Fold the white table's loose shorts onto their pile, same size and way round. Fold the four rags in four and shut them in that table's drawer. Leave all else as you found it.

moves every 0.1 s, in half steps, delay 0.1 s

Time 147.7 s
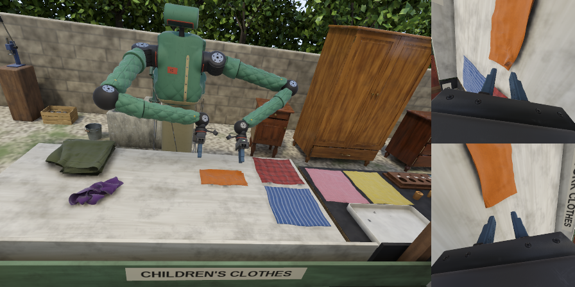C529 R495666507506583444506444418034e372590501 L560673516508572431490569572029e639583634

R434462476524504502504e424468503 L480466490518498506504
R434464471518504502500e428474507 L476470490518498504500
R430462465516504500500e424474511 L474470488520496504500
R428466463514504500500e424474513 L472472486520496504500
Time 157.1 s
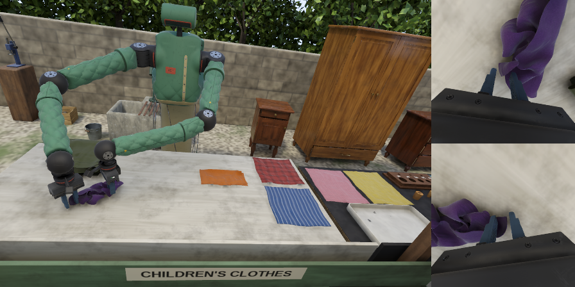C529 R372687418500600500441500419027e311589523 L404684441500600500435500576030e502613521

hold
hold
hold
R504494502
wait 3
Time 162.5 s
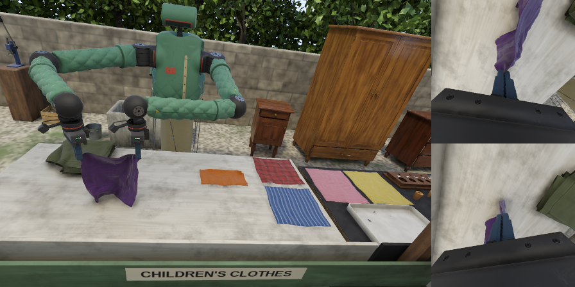C529 R387630426500600500432500574002e305565524 L440630439500600499468500595002e540588518

R544466510500524500500 L552468502502508500500
R548466510500524500500 L554468500502508500500e520482504
R552466510500526500500 L558468500500508500500
R558468512500524500500 L558468502498510500500
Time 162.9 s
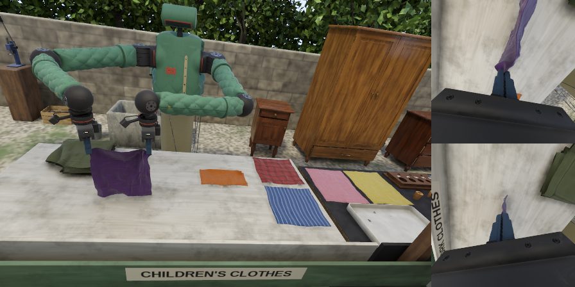C529 R397623428500600500448500585002e309562521 L451623439500600500475500597002e549584520

R560470512500524500500 L562470502500510500500
R564468510500526500500 L566466503500508500500
R566470513500526500500 L566468503500508500500
R568470513500526500500 L568472503500508500500
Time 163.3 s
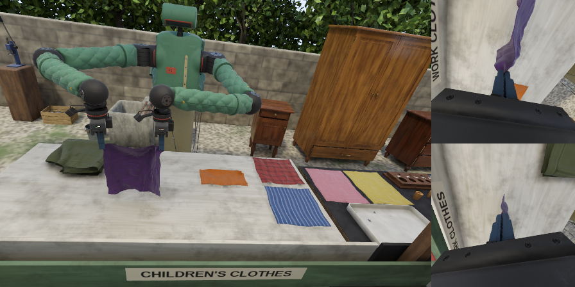C529 R410617430500600500465500594002e316561516 L465617439500600500481500598002e559582523

R570470513500524500500e558492468 L568472503500508500500e532486512
R574470513500526500500e560492468 L572470503500510500500
R570472513500524500500e560492470 L570470503500510500500
R560478510500520500500 L560476502500506500500
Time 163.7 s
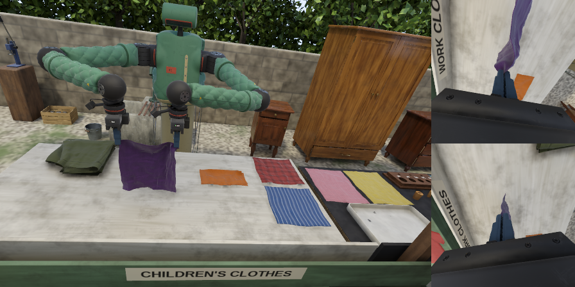C529 R425611432500600501483500599002e325557511 L480611439500600500488500599002e569578527

R544484508500514500500 L544486502500504500500
R524486504500508500500 L522486502
hold
hold
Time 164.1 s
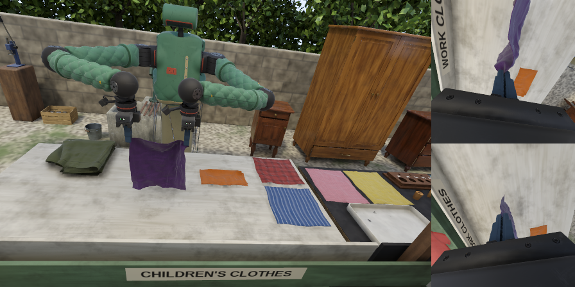C529 R431609433500600501490499600002e329556510 L486609439500600500489500599002e572578529

hold
hold
hold
R502498504
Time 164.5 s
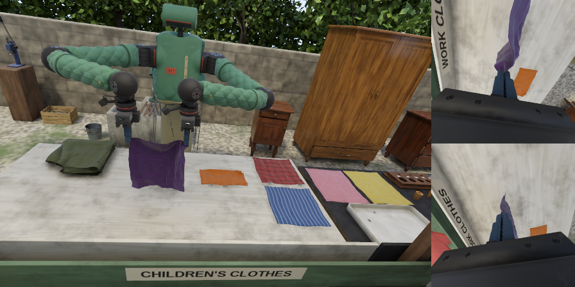C529 R431610433500600501490499599002e330556509 L486609439500600500489500599002e573578529

hold
hold
hold
hold
hold
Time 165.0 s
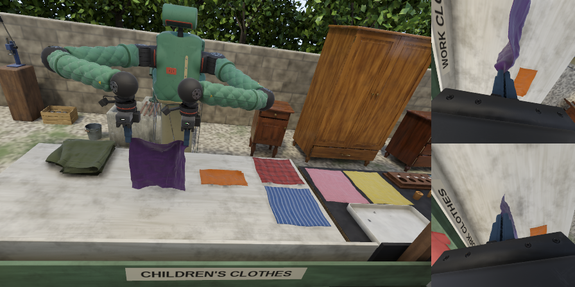C529 R431610433500600501490499599002e329556510 L486610439500600500489500599002e573578529

hold
hold
hold
hold
hold
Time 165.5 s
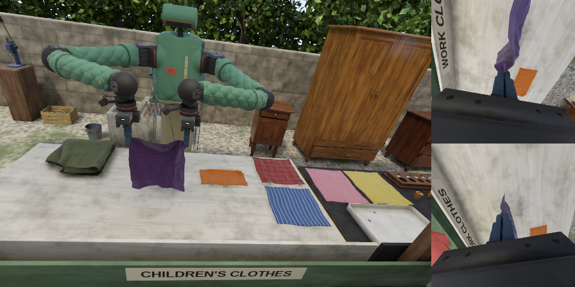C529 R431610433500600501490499599002e329556510 L486610439500600500489500599002e573578529

hold
hold
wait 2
R498514504 L504514504
R494532506 L508532506
